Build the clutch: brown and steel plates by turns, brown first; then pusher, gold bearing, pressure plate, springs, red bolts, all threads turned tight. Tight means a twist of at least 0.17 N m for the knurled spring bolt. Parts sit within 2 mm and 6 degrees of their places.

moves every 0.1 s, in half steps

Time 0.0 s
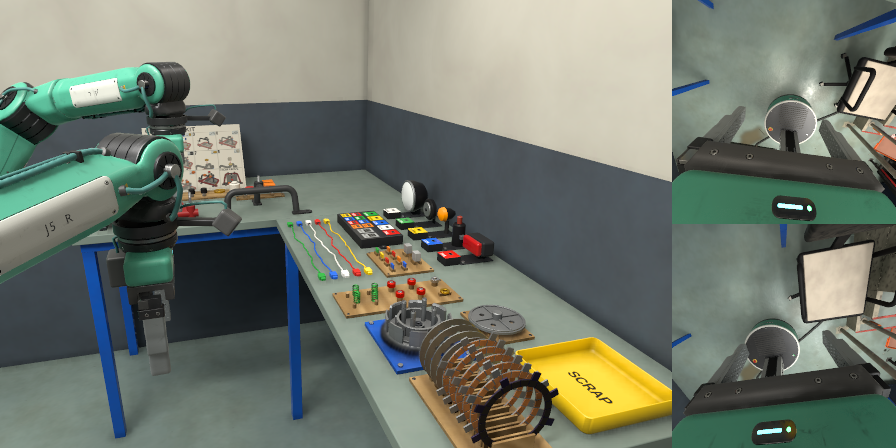C519 R450583387500600500530500405110e408541304 L426565484500600500530500405110e342528519

R498498501 L498498501
R498494501 L498496501
R498486499e503490503 L498488501e504490499
R498476499e502476501 L496476499e504476499
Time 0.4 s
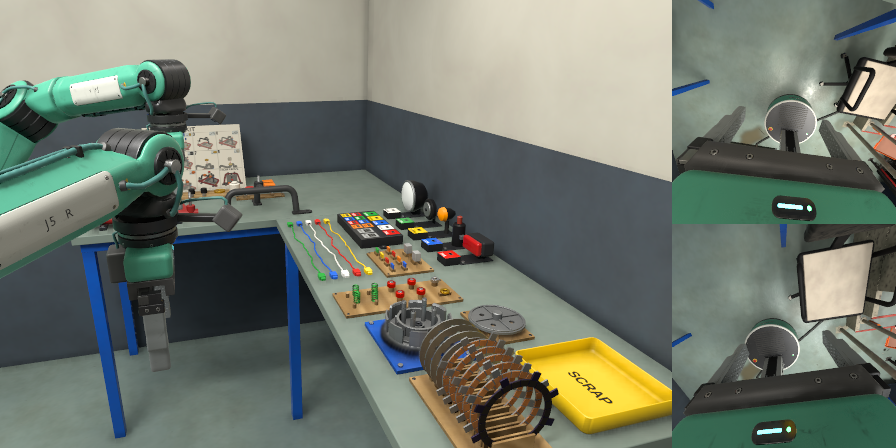C519 R450581387499600500530500405110e408540304 L427563484500600500530500405110e342527519

R496466501e503466503 L496464499e504466501
R496456501e503460503 L496456499e506462498
R498446501e502458506 L498446501e505460496
R498448499e502460506 L498448501e507462496
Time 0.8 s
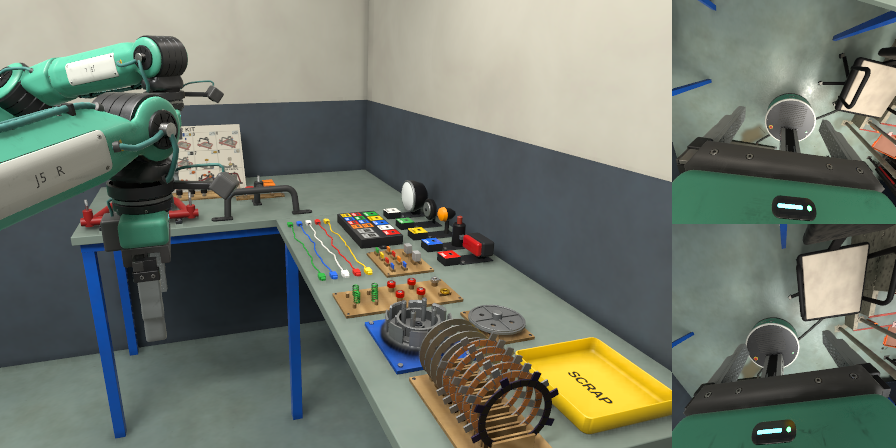C519 R450572387499600500530500405110e408532305 L426555484500600500530500405110e342518519

R498458499e503462503 L498458501e506464498
R498462501e503462503 L498464499e504464501
R498460501e503462503 L498460499e504462499
R498460501e503462503 L498460501e504462499
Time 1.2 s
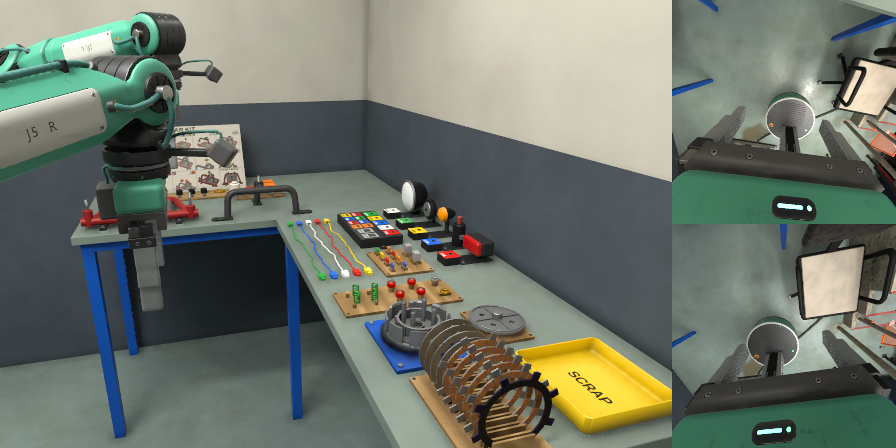C519 R450562387499600500530500405110e408523305 L426544484500600500530500405110e342509519

R498460499e503462503 L496460501e504462501
R498458499e503462503 L496458501e506462500
R496458499e503462503 L498456499e506462498
R496460501e503462503 L498460499e506462498
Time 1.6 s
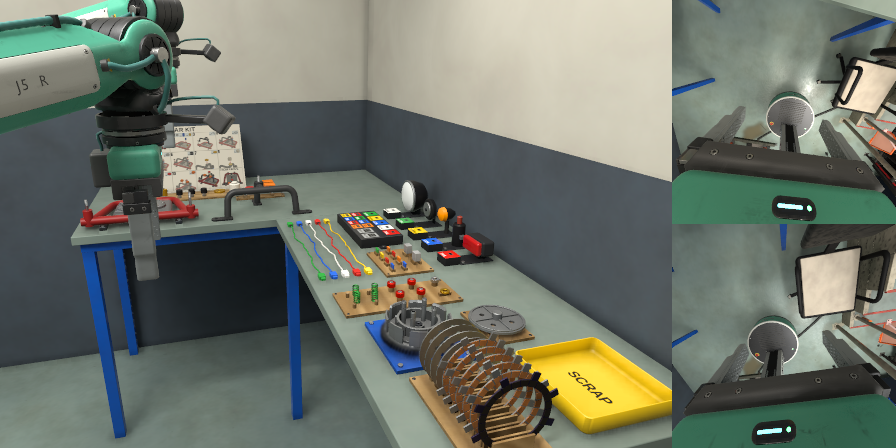C519 R450553387499600500530500405110e408514304 L426535484500600500530500405110e342500519

R498462501e503462503 L498462499e504462501
R498458501e503460503 L498458501e504460499
R498458499e503460503 L498458501e506462498
R498456499e503460503 L496458501e506462498
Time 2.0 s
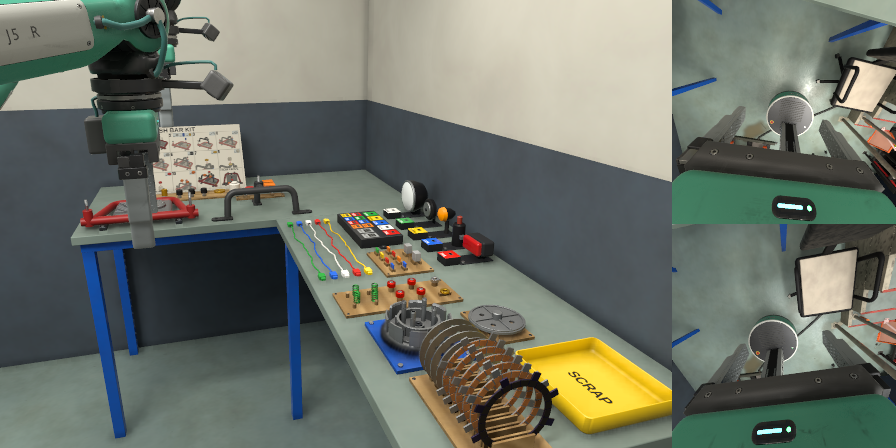C519 R450544387499600500530500405110e408505304 L427526484500600500530500405110e342491519

R496460501e503462503 L496460501e504462501
R496462501e505462503 L498462499e504462501
R498466501e504462501 L498468499e504462501
R498476499e504472501 L498478501e504472501
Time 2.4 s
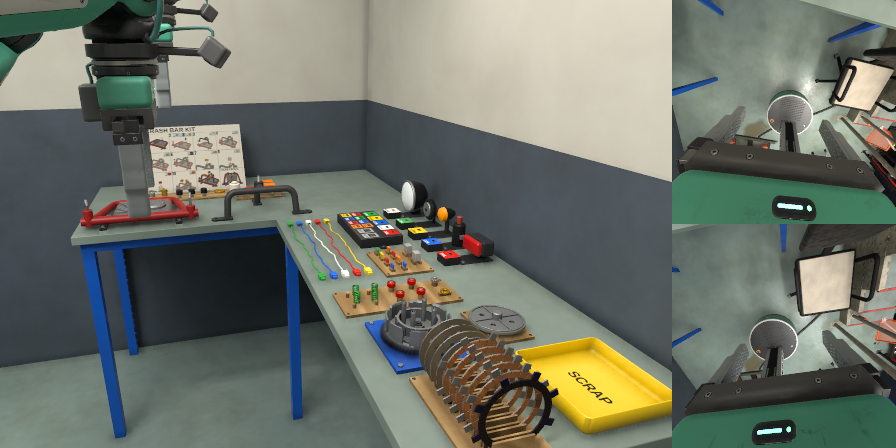C519 R450537387500600500530500405110e408496304 L427519484500600500530500405110e342482519

Re503488503 L496488501
R498496501
hold
hold
hold
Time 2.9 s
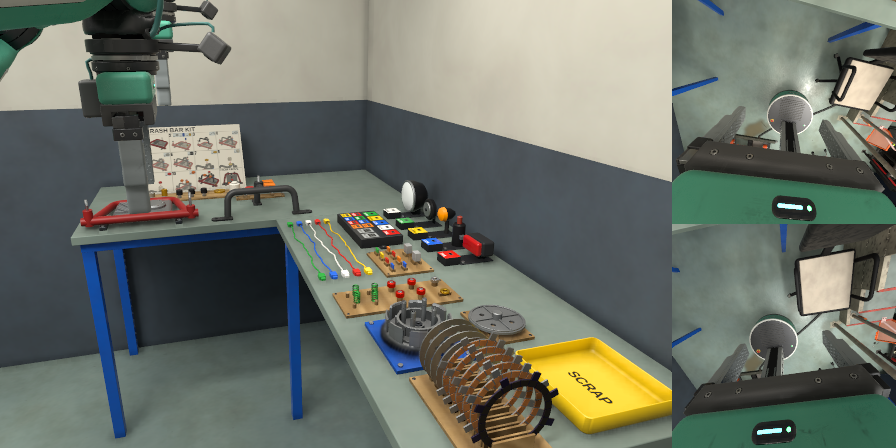C519 R450536387499600500530500405110e408495304 L426518484500600500530500405110e342481519

hold
B502503497
B508508492
B515514485
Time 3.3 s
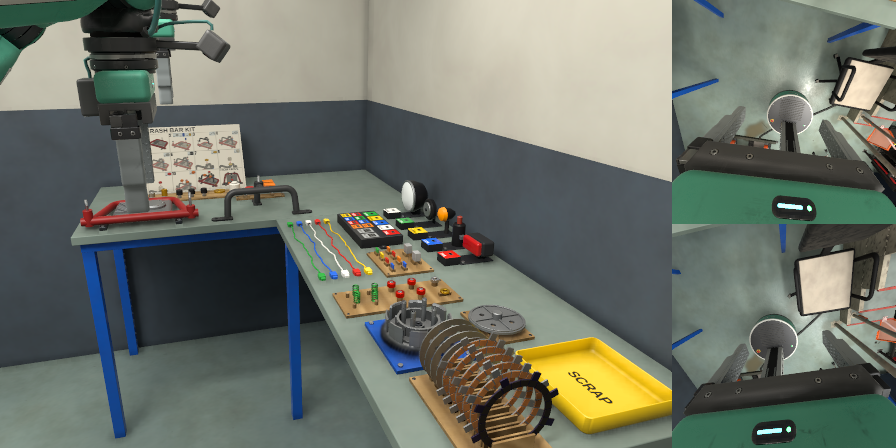C519 R451536387500600500528500404110e408495305 L429518484501600500529500404110e344481521

B521521479
B526527473
B532532467
B537536462
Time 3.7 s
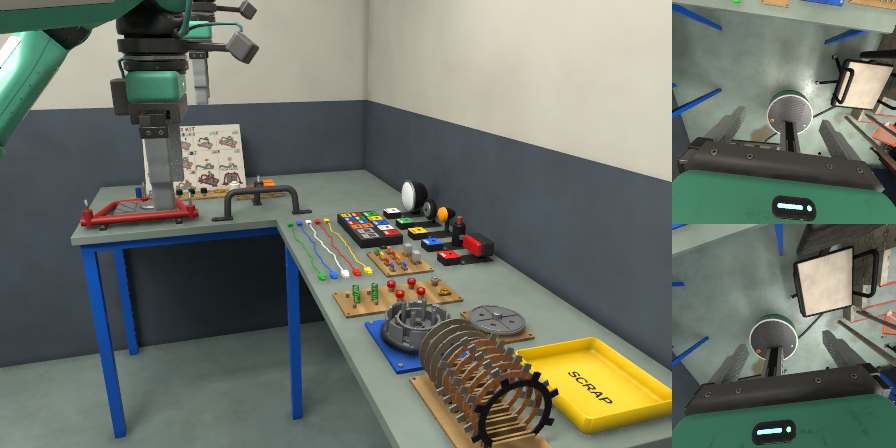C519 R457536390499600500521500402110e408495311 L443518488500600500522500402110e362481531

B542539458
B545542454
B547545452
B549547450
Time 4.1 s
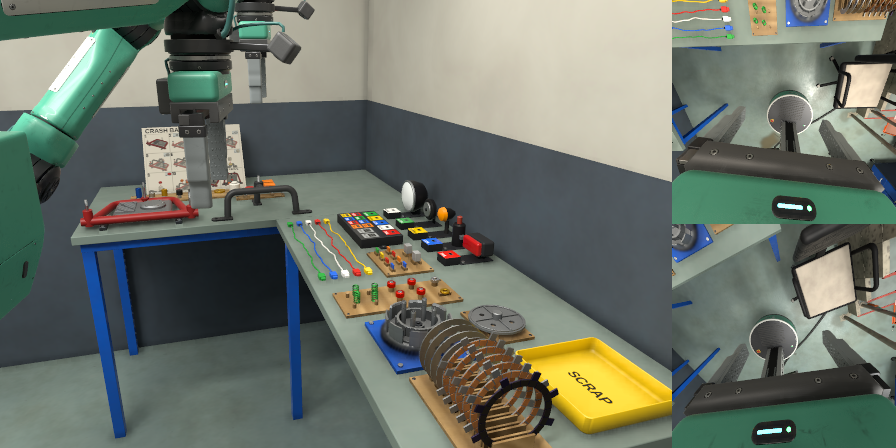C519 R468536392499600500507500400110e408495321 L467518491500600500508500400110e393481545

B550547450
B549546451
B548545452
B545543453
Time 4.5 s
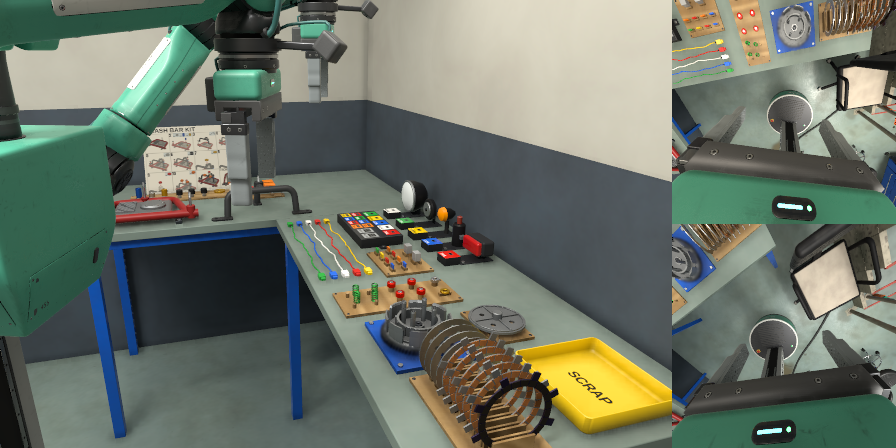C519 R482536394499600500490500401110e411495332 L498519492500600500491500400110e430481556

B542540457
B539537461
B534533465
B528528471
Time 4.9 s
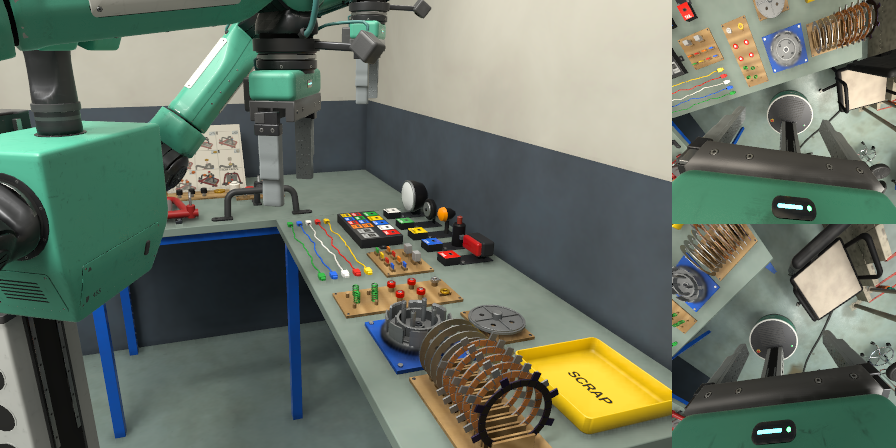C519 R491536393499600500478500402110e413494340 L519519488500600500479500402110e460481560

B522522477
R493498498 B516516483
B510510489
hold
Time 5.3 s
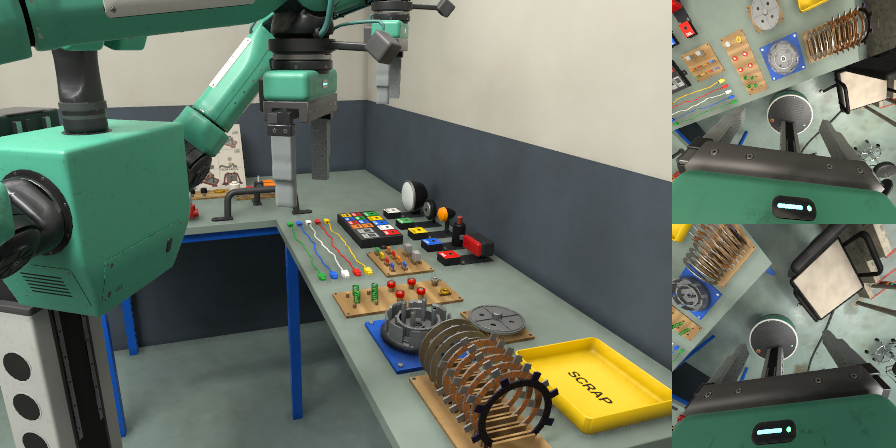C519 R495536392499600500474500403110e414494344 L527518486500600500475500403110e473481561

hold
hold
hold
hold
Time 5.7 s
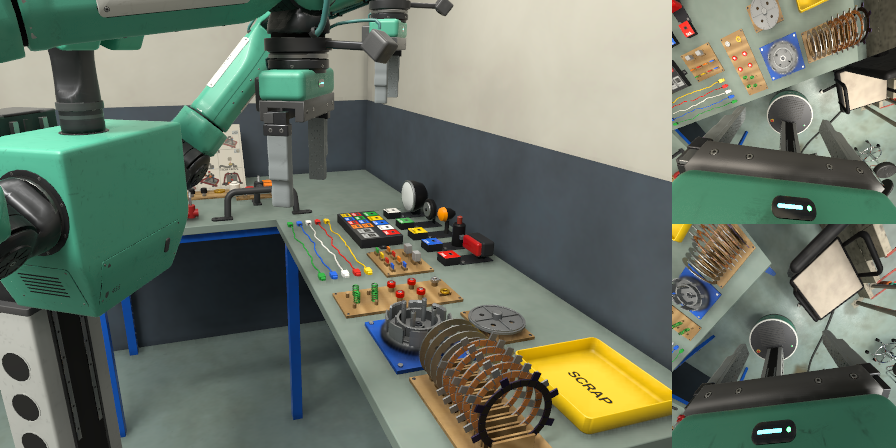C519 R494536391499600500474500403110e415495344 L526518486500600500475500403110e474481561

hold
hold
hold
R496498501
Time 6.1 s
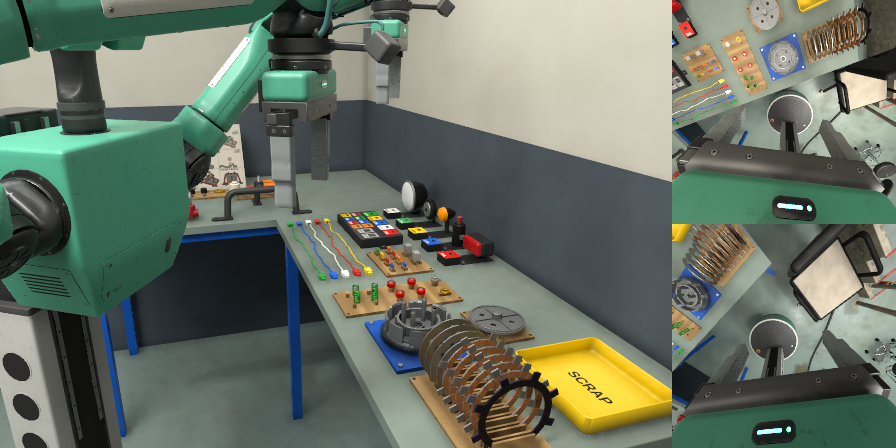C519 R494536392499600500474500403110e415495344 L526518486500600500475500403110e474481561

hold
L499502496496498501500
L497508488492496502500
L494512479489496505500
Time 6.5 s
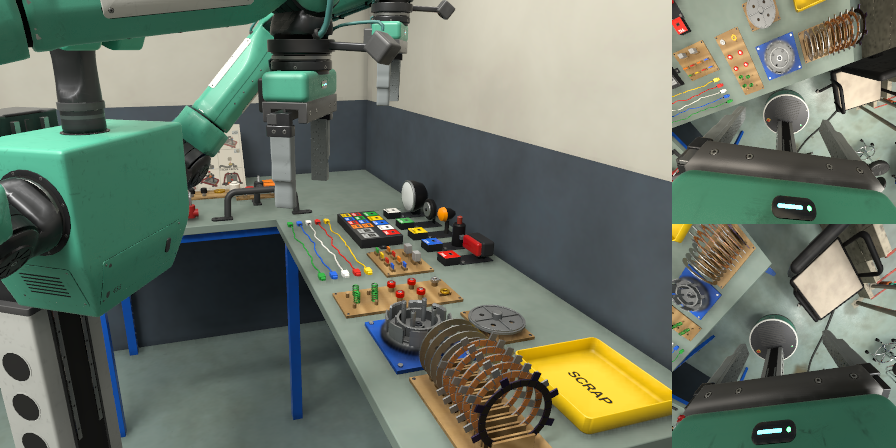C519 R495536392499600500474500403110e415495344 L526520484499600496477496403110e474481561

L491514469483494507500e512510499
L489516461477490508500e513510501
L485518454474486511500e516516504
L483518447471482516500e520520505
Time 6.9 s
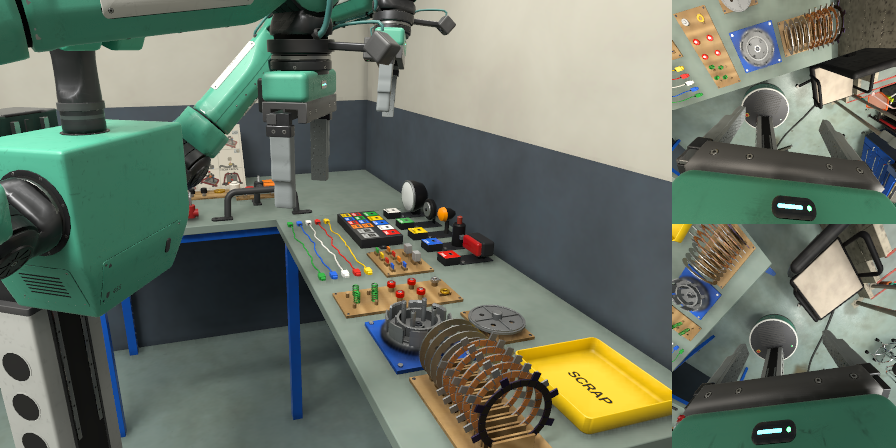C519 R494536392499600500474500403110e415495344 L524523476493598482484481403110e476484562

L483516438466480520500e522522506
L484512434463476525500e523526508
L481508431460470530500e525530510
L480500429458466536500e525532514
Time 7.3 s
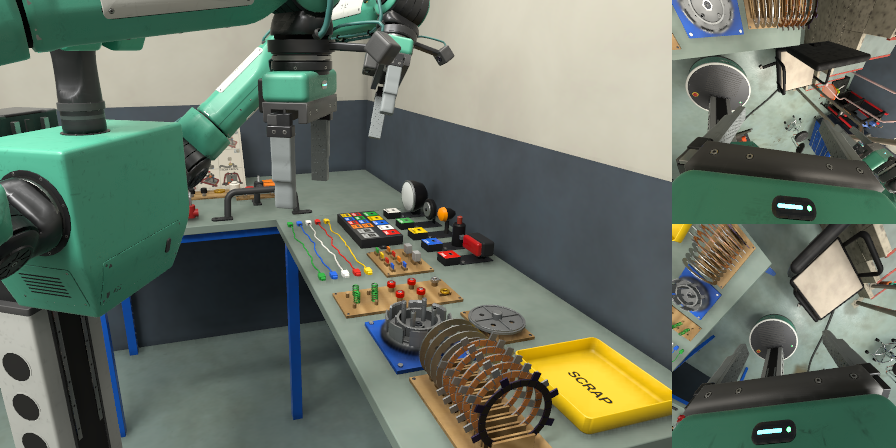C519 R495536392499600500474500403110e415495344 L520526459480584450513452413110e481489564

L484490428456462543500e527534513
L491482430458458549500e527536515
L498478434459452555500e527540515
L511472443459448563500e526544520
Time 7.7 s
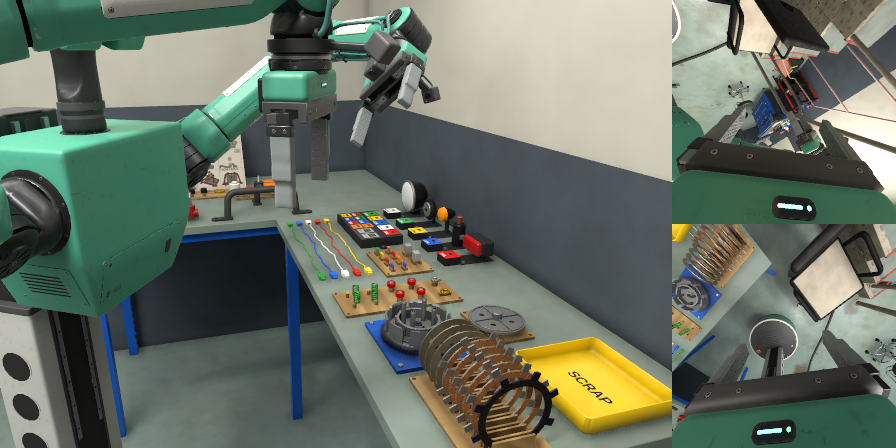C519 R495536392499600500474500403110e415495344 L519523444475555420560443443110e486496568

L522470452460446571500e526546520
L538472465460444580500e526548520
L554480477463442585500
L568492492467440590500
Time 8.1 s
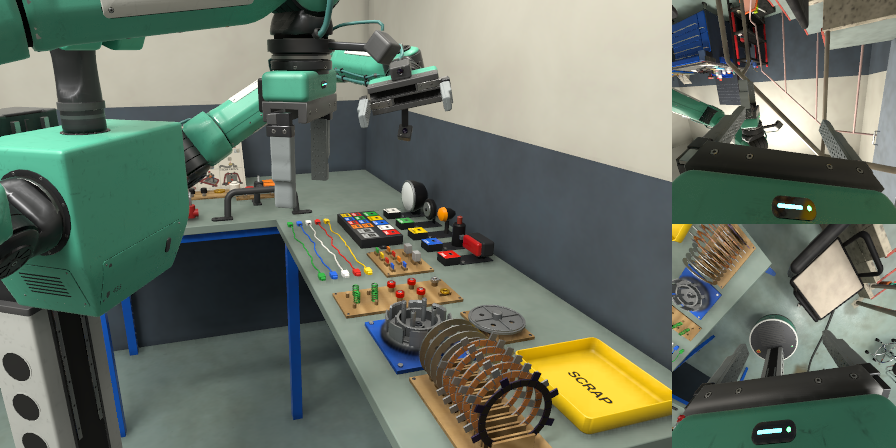C519 R495536392499600500474500403110e415495344 L530518436493518402599486490110e491505573

L578510505470440595500
L584532520471440599500
L584558533474440603500
L579586547479438605500
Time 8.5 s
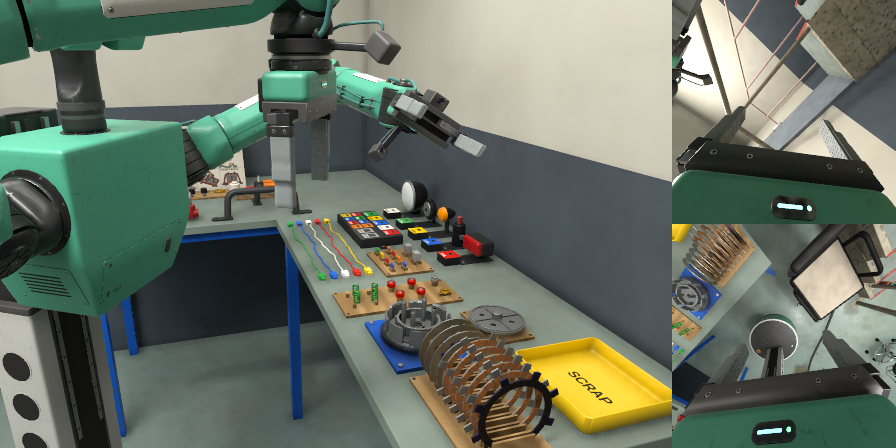C519 R495536392499600500474500403110e415495344 L549528441530508405574561529110e494517578

L570610558482436607500
L552630569484436608500e510556522
L533642580486434608500
L517644591486430608500
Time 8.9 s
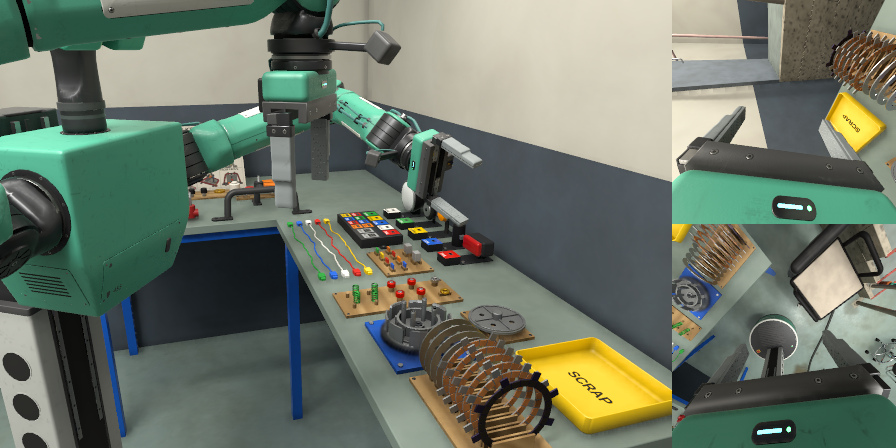C519 R495536392499600500474500403110e415495344 L559554455555532423498593537110e496528584

L508628595482428600500
L504606596479426591500
L498586592478426579500e494542524
L491574588480428570500e494542522
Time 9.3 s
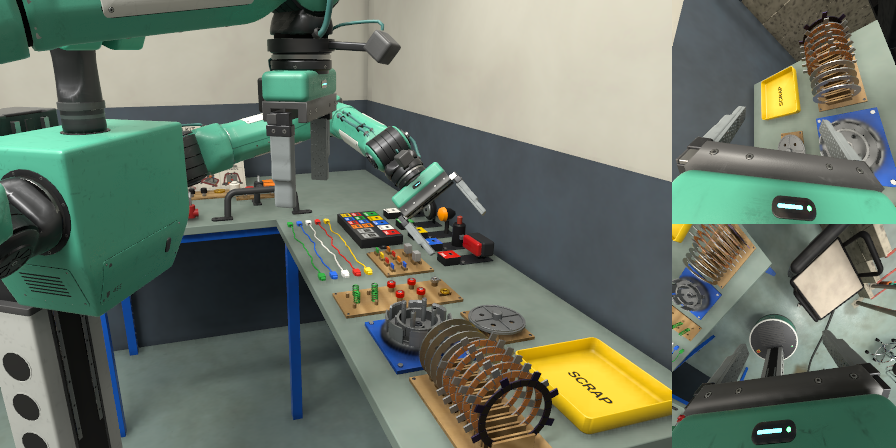C519 R495536392499600500474500403110e415495344 L560581478556566451422562493110e494538591

L484568585483428565500e491532521
L477562583485428560500e491528519
L470558581488430555500e491534519
L465554578491432550500e489530520
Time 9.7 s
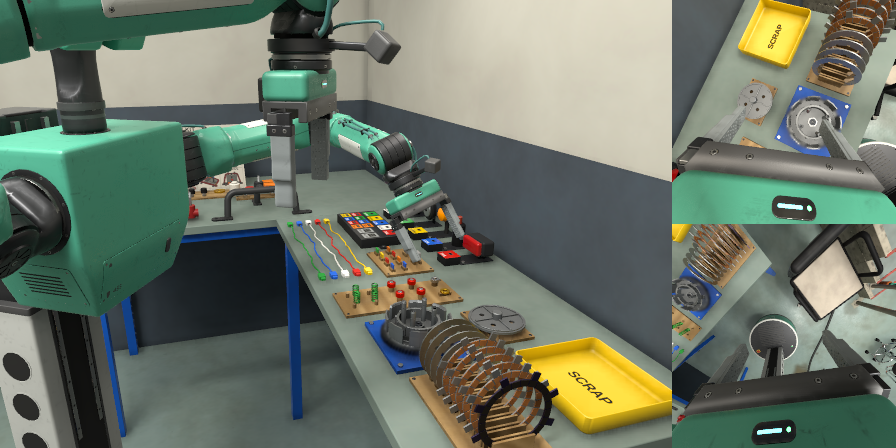C519 R495536392499600500474500403110e415494344 L555595496544585470420521443110e491545596

L460548573496436545500e488522518
L458540566499440542500e490520515
L457534562500442537500e491524513
L458528557501446533500e489520513
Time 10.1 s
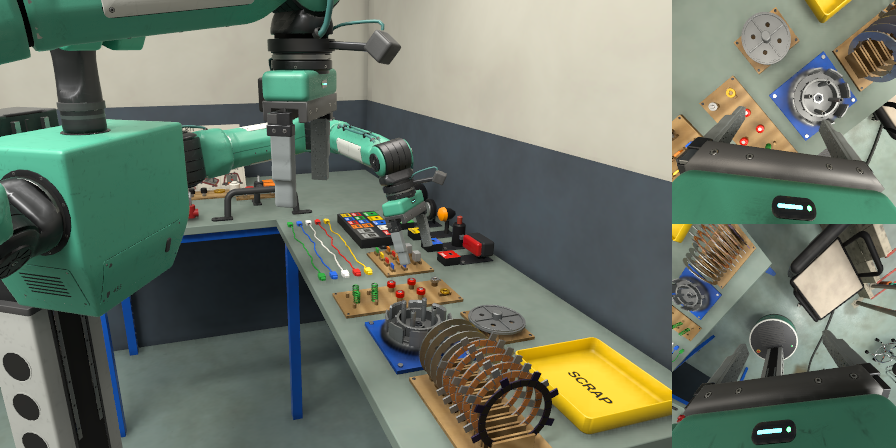C519 R495536392499600500474500403110e415495344 L546604511526595485451500413110e488550601

L458524551504452530500e492518510
L461518546506456528500e494518508
L464514541506460523500
L466514536505466519500
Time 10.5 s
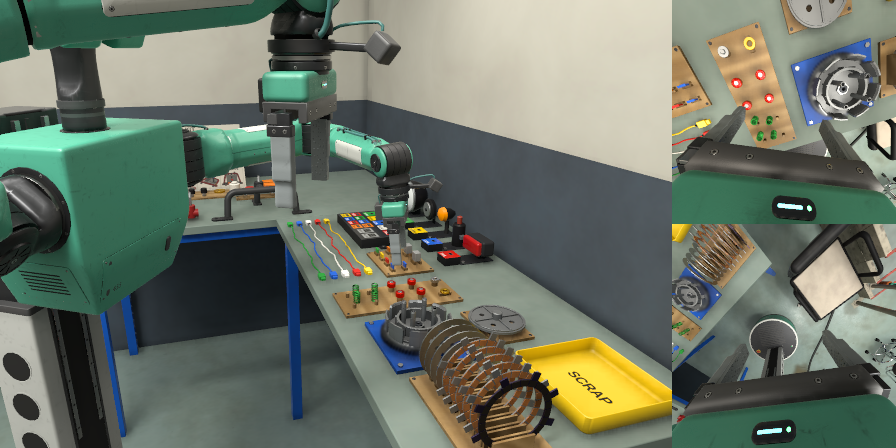C519 R495536392499600500474500403110e415494343 L538608521510599495483497402110e486553604

L471508529504472515500
L473506524506478513500e495512505
L478502518505482511500
L487500514504486507500
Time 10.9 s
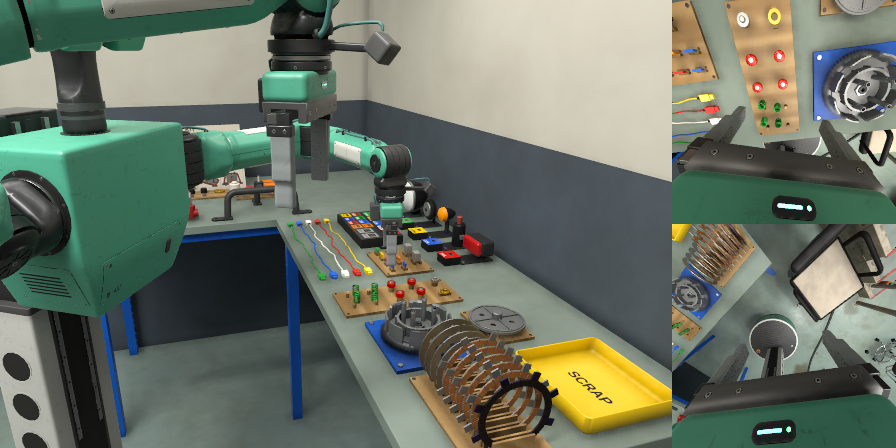C519 R495536392499600500474500403110e415495344 L534610526501600499500499400110e484555606

L492498508503492503500
hold
hold
L498498499
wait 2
L496496499
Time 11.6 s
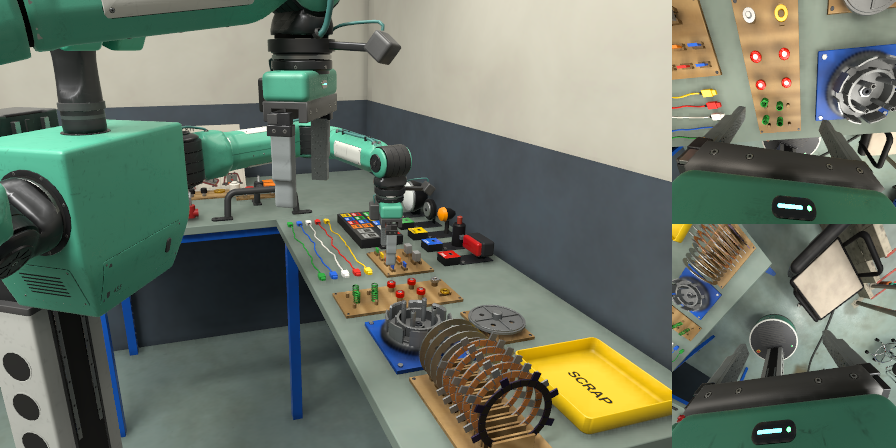C519 R495536392499600500474500403110e415495344 L533610527500600500502500400110e483555606

hold
hold
R504514507500496492500 L498498499
R514532515501492481500
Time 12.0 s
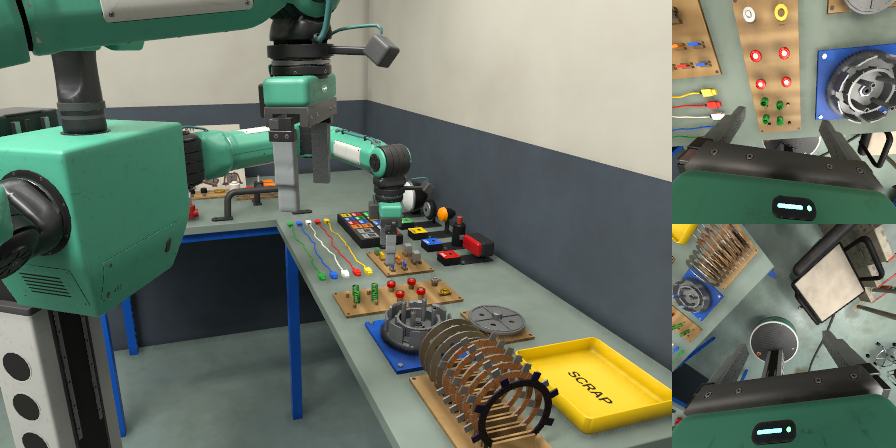C519 R496539393504600500476501403110e415495343 L533610527500600500502500400110e483555606

R520546521501490473500
R523552525501488466500
R526554526501486465500e494522479
R526556528501486465500e495520483
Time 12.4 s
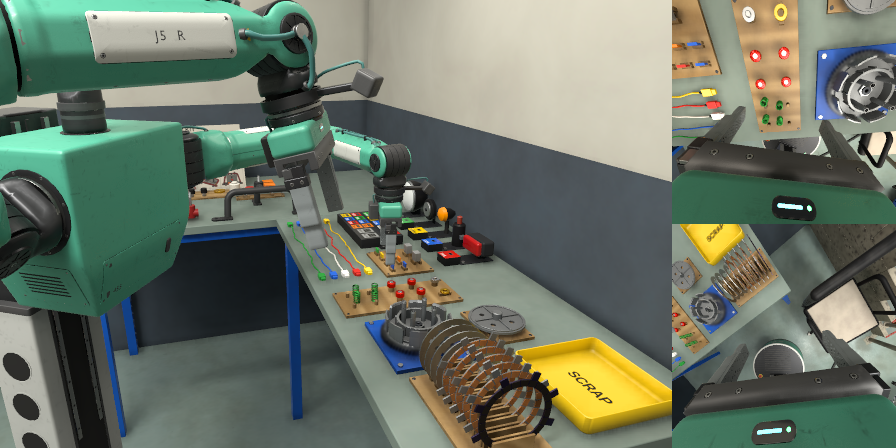C519 R502551398528596501486505401110e413500339 L533610527500600500502500400110e483555606

R526556528503486464500e500524484
R526554528503486464500
R526552526501486465500
R524552529501486465500
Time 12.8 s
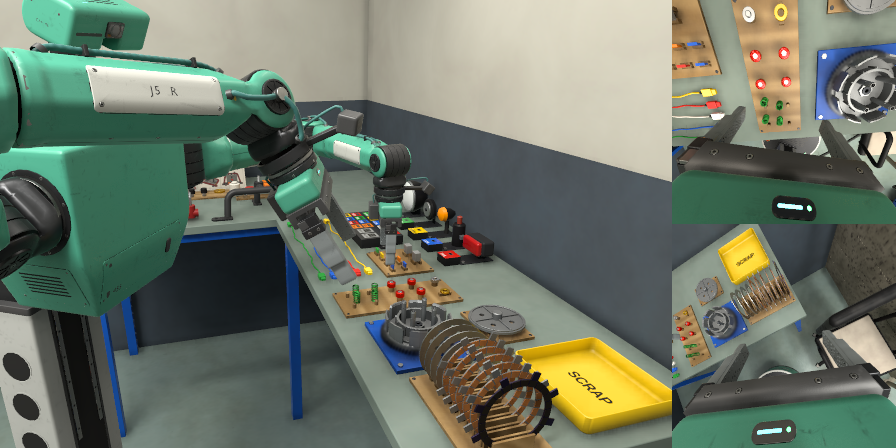C519 R508562404549587505497508400110e413505335 L533610527500600500502500400110e483555606

R524552529501486465500
R524554529501486465500
R524552529503486464500
R524550527503486464500e530550490
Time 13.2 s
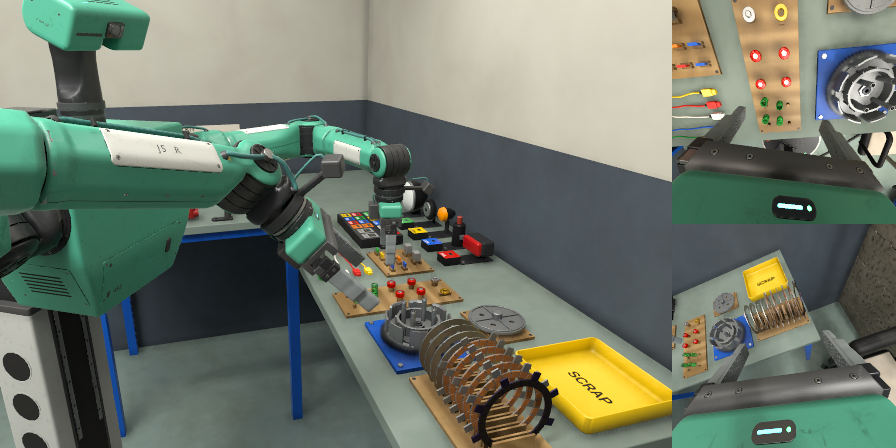C519 R514575411572568513512507401110e418513333 L533610527500600500502500400110e483555606

R524552527501486465500
R523550529501486465500
R523552529501486465500
R522558527501488465500
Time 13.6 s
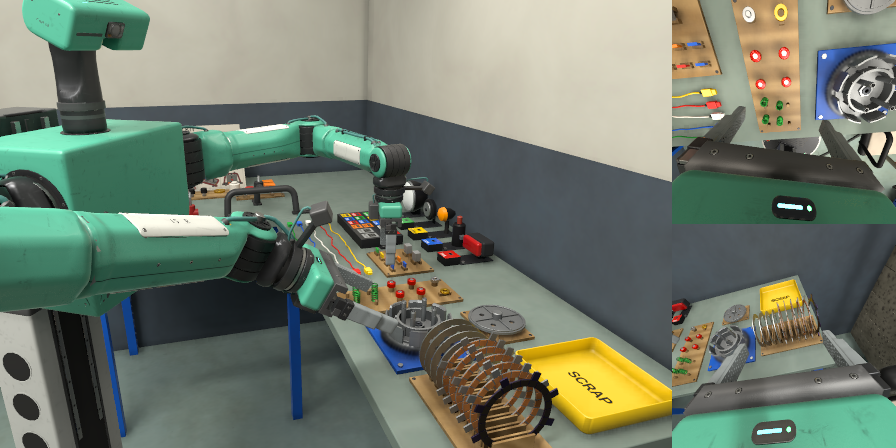C519 R520588418585548522524503403110e426530330 L533610527500600500502500400110e483555606

R515574519501490473500e532604495
R509588510500494484500e525592499
R501582504500498492500e517576502
R498562501e511554503
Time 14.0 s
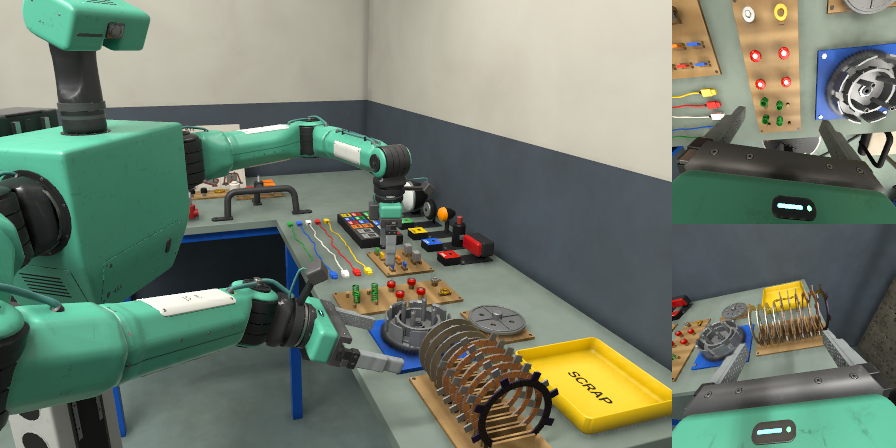C519 R521606420589538525527500404110e431550329 L533610527500600500502500400110e483555606

R498532501
R498510501
hold
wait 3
R498496499
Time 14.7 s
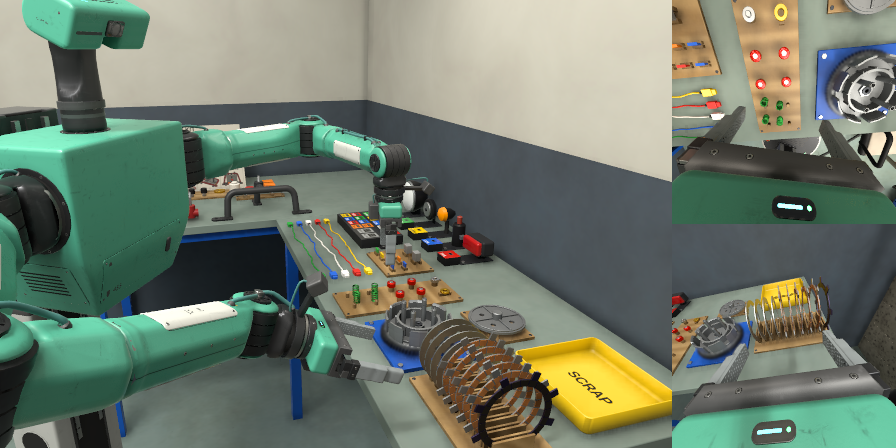C519 R522609420589538525527500404110e432554329 L533610527500600500502500400110e483555606

R496496499
R496496499
hold
hold
hold
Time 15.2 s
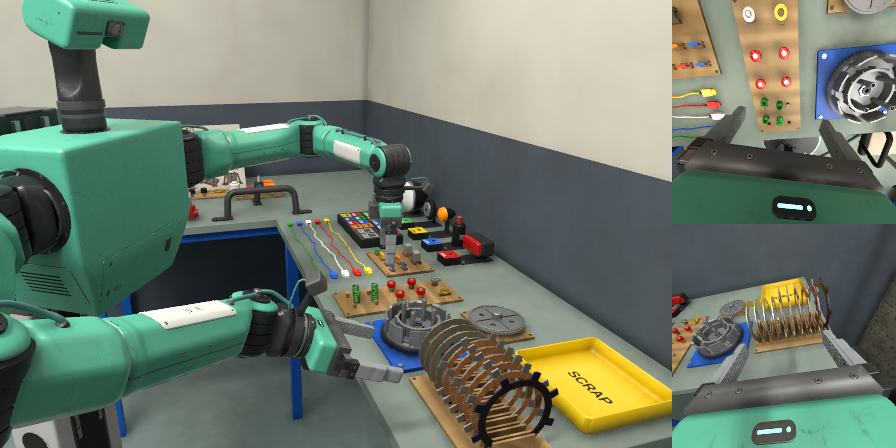C519 R521608420589538525527500404110e431553329 L533610527500600500502500400110e483555606

R516506506500500500460
R537516513500500500460
R555524518500498500460e543512530
R564526520500498500460e551510536 L500498500500500500460
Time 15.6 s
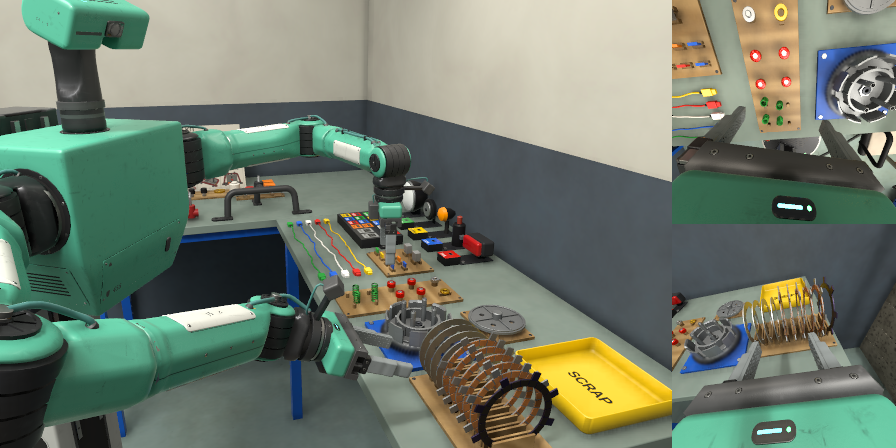C519 R529612423589538526528500404062e437555333 L533610527500600500502500400110e483555606

R555522518500500500460 L498498501500500500460
R539516514501500502471 L498496499500500500460
R519506507 L496498499500500500460
L496496499500500500470
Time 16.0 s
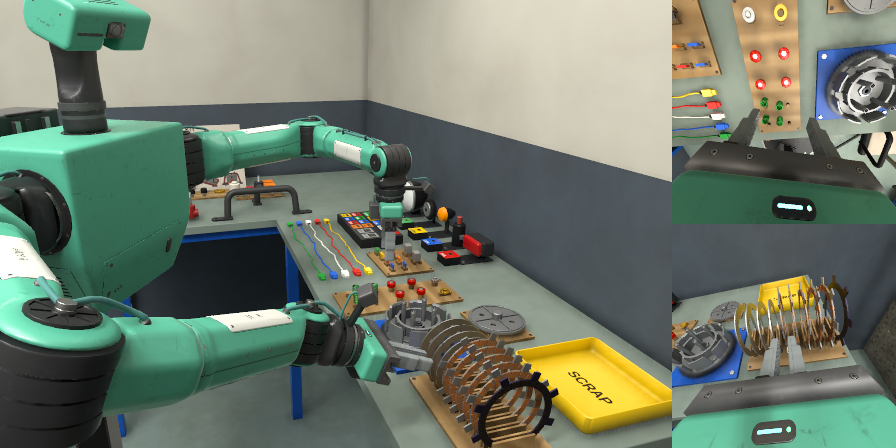C519 R538616426588539526528500404012e444557338 L533610527500600500502500400070e484555606

hold
L498498499
hold
hold
hold
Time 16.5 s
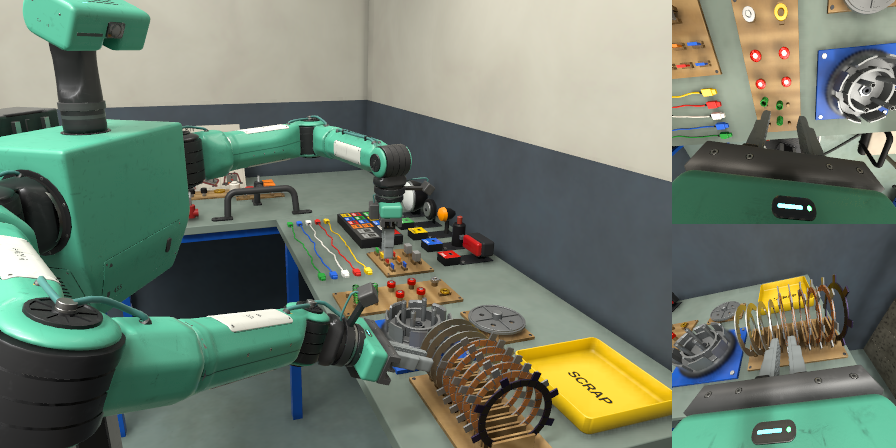C519 R539616426588539526528501404012e444557338 L533610527500600500502500400040e483555606

R511504503
R524510506499500498500
R527514509
R525512508
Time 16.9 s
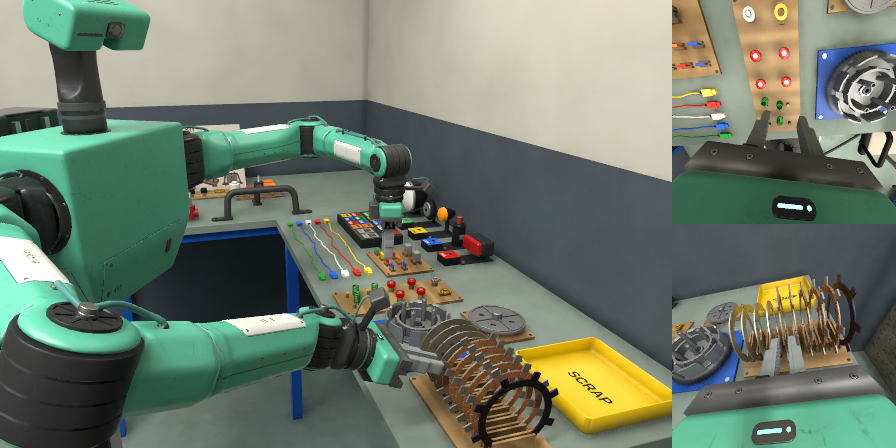C519 R544618427588539526528500404012e447559340 L533610527500600500502500400040e483555606

R514504505
hold
hold
R498498499500500500488
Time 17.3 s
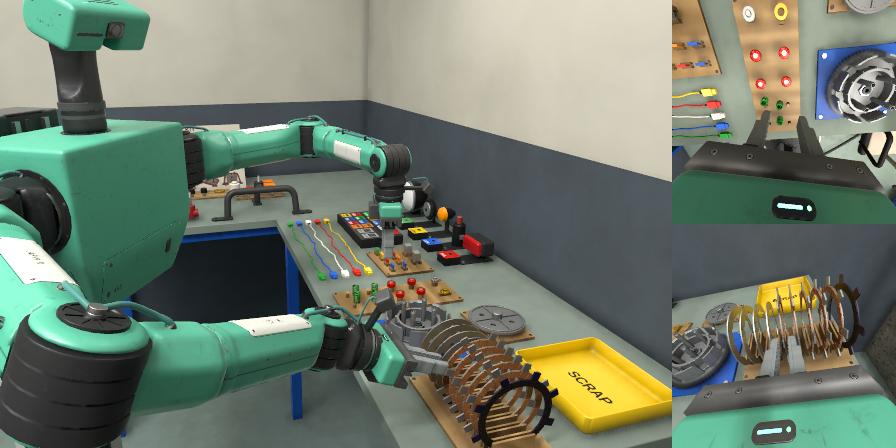C519 R545619428588539526528500404012e448560342 L533610527500600500502500400040e483555606

hold
hold
hold
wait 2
R498474499e502478501
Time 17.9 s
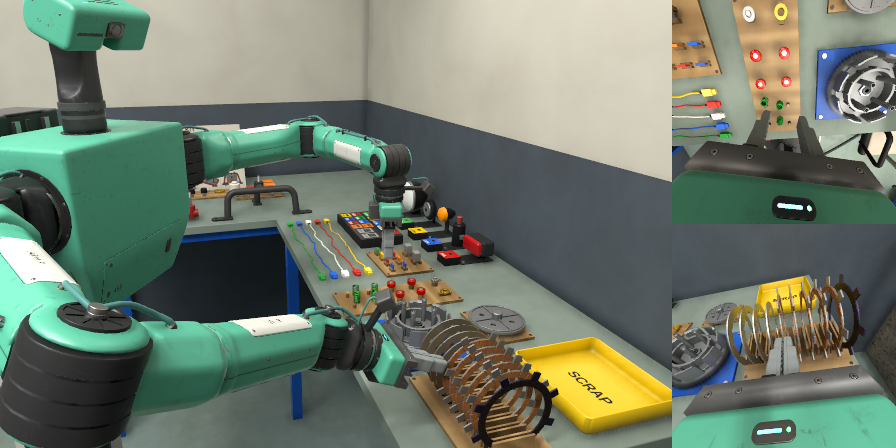C519 R545618428588539526528500404001e448560342 L533610527500600500502500400040e483555606

R498446499e500456500 Le503502497
R496420499e498438501
R496408501e493430498
R498398501e489424499
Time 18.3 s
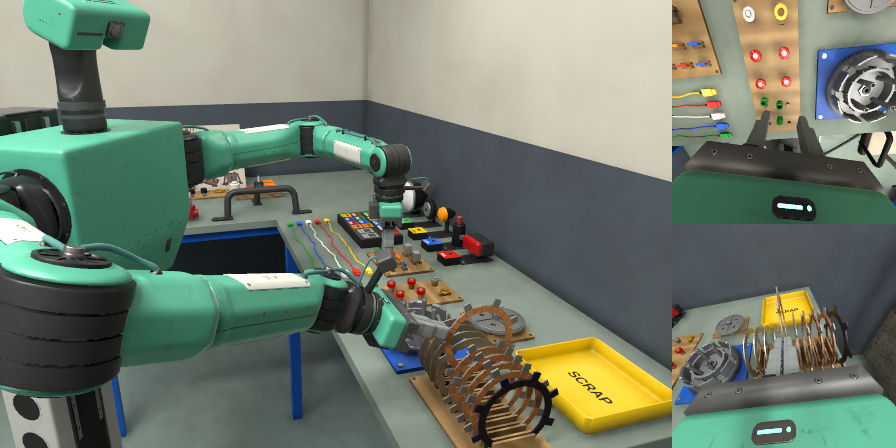C519 R545603428588539526528500404001e447547341 L533610527500600500502500400040e483555606

R496398501502502499500e488424503
R491408513513504503500e491444505
R487428528524506504500e497474503
R485464542535510507500e512518507
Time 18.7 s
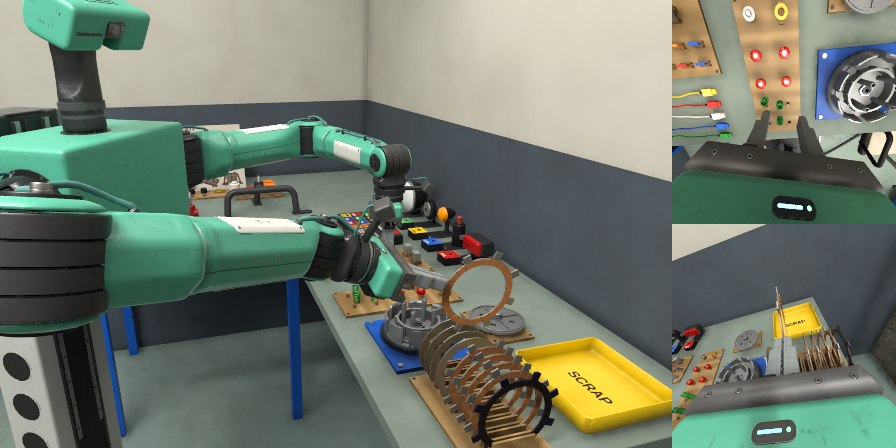C519 R544584431588538527525509404001e445535342 L533610527500600500502500400040e483555606

R481498553546514508500e526558512
R481514557550516507500e531578514
R479516558550514507500e530582519
R477516558548514508500e528584519
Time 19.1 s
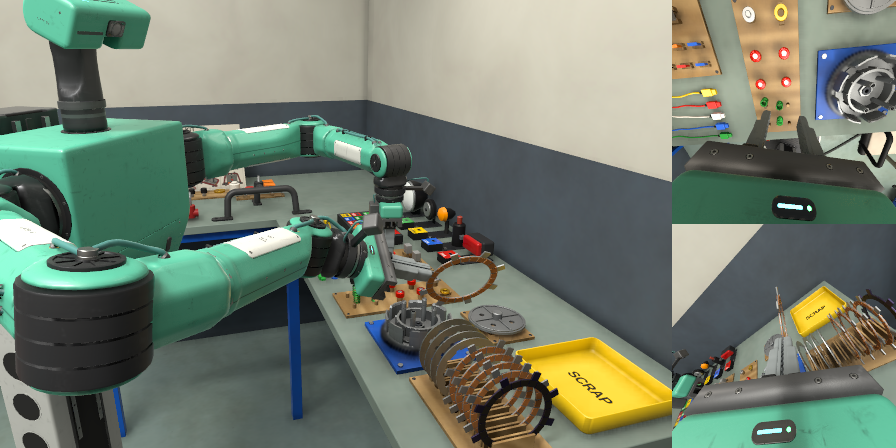C519 R540586445590533530511549413001e451549344 L533610527500600500502500400040e484555606

R476520556548514510500e526586528
R477526558550514509500e523594531
R477532560550514507500e521602538
R477538560548514508500e516606543
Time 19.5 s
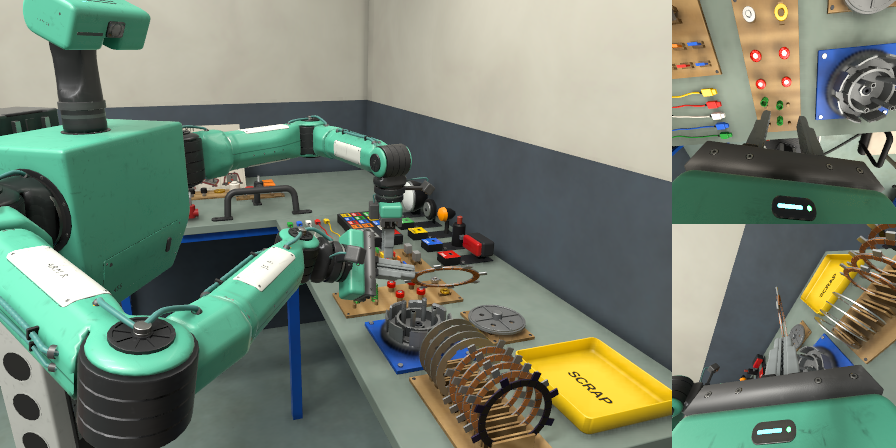C519 R535593458591527531498578437001e456569351 L533610527500600500502500400040e483555606

R477544560548514508500e512608551
R477546560550514507500e501618558
R477548560550514509500e483644567
R477548560548514510500e462660581
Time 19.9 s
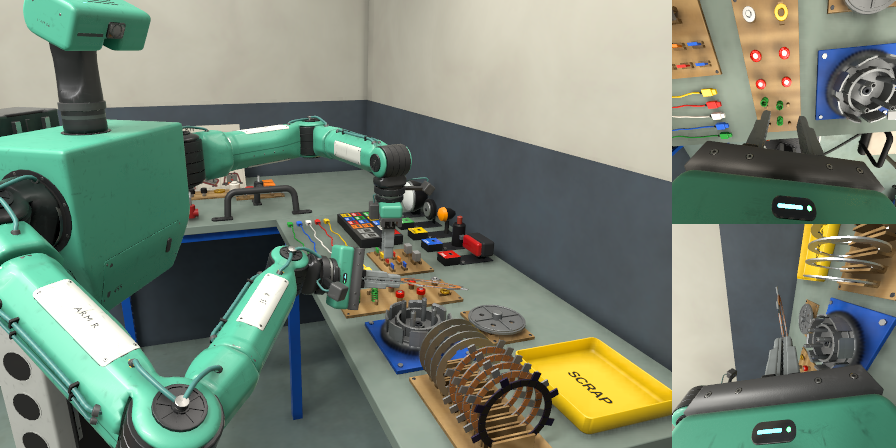C519 R531603472593522530486595471001e456596364 L533610527500600500502500400040e483555606

R479548558546514508500e446658590
R483554542535512505500e433636581
R488562524521506502500e428608561
R492558510510502499500e435578541
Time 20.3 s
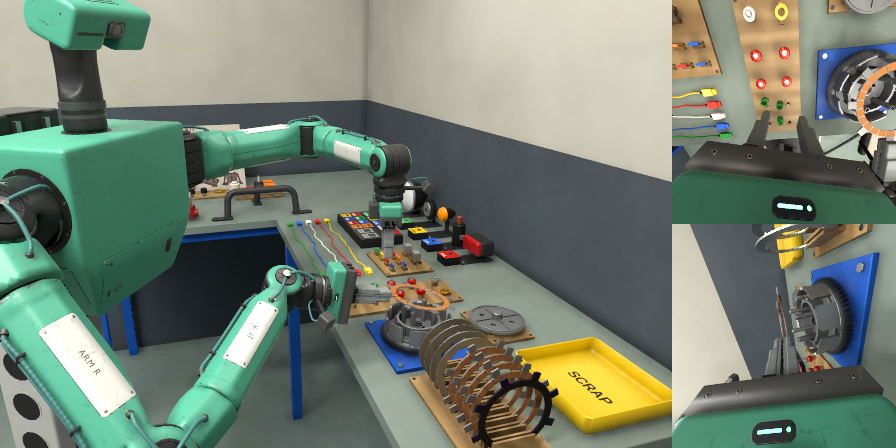C519 R528616481594519528481598495001e443626381 L533610527500600500502500400040e484555606

R494548502e449554526
R498526499e473526514
hold
R498498499500500500500
hold
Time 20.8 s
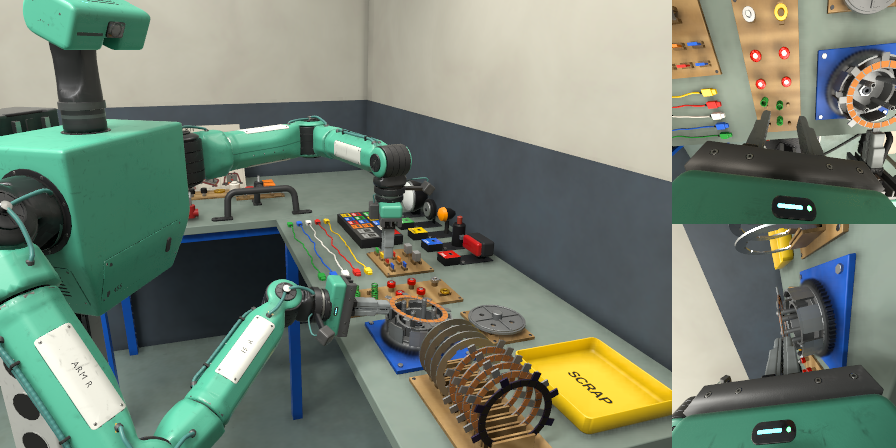C519 R528621481594519528482598495001e436633385 L533610527500600500502500400040e484555606

R498496499
hold
R498498499
R498506501502502499500e491512511
R499514502e481522520
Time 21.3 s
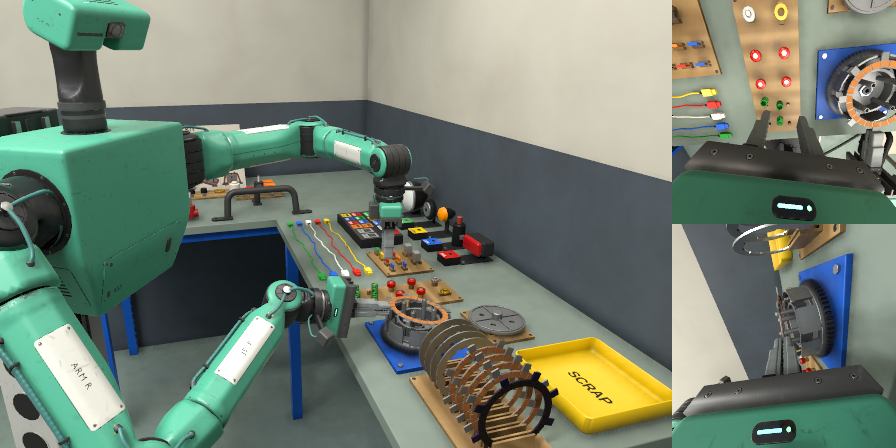C519 R528622481594519527482598496001e435634386 L533610527500600500502500400040e484555606

R499516502e479522520
R498516501499500498511e479518514
R498510499
hold
